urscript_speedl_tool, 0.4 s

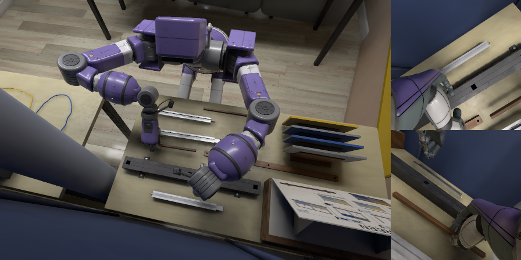R -194 866 334, 3 100 -6, -13 -5 -99, 4, tips 15 38 124, 24 57 125, 6 56 125, -10 43 56. L -7 788 188, 9 68 73, 12 -74 67, 17, tips 17 -24 106, 17 -70 107, 6 -43 74, -10 -40 66. Base. Camera 1657, -4 91 42, 100 4 0

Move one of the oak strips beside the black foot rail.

speedl(in_tool([-0.003, -0.002, 0.006, 0.01, 0.00, 0.00]), a=5) # right
rq_move(255) # right
set_thumb([0.002, 0.009, -0.004]) # right
set_index([-0.002, -0.005, -0.001]) # right
set_middle([0.000, -0.005, -0.001]) # right
set_ring([0.000, 0.000, 0.000]) # right
speedl(in_tool([0.000, 0.000, 0.000, 0.00, 0.00, 0.00]), a=5) # left
rq_move(210) # left
set_thumb([0.000, 0.000, 0.000]) # left
set_index([0.000, 0.000, 0.000]) # left
set_middle([0.000, 0.000, 0.000]) # left
set_ring([0.000, 0.000, 0.000]) # left
set_base([0.000, 0.000, 0.000])
